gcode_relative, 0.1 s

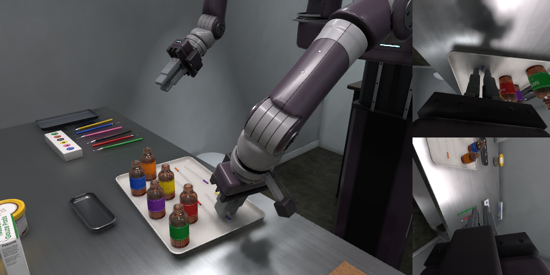R 492 -344 1026, 80 7 -59, 59 5 81, 14. L 594 17 874, -4 -46 -89, 98 -18 5, 13. Camera 961 411 1252, -58 -71 -40, -77 63 -1

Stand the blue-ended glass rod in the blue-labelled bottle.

T2 G91 G1 X0.3 Y-0.3 Z-1.4
